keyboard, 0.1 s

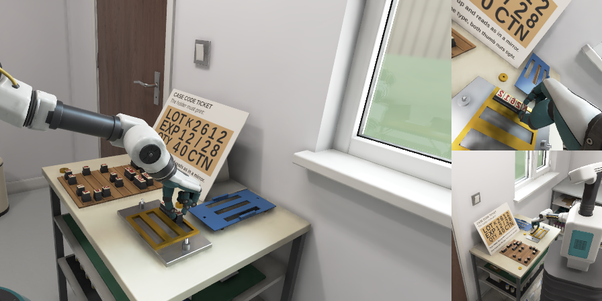R -74 414 684, 0 100 0, 75 0 66, 8, tips 15 30 124, 16 62 125, 6 45 62, -10 43 56, -22 42 51. Base. Camera 458, 4 33 94, 99 -11 0

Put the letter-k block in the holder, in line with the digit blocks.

> a4 r7 w6 e2 z23 thumb 0 -10 0 index 0 11 0 middle 0 -1 4 ring 0 -1 3 little -1 -1 2
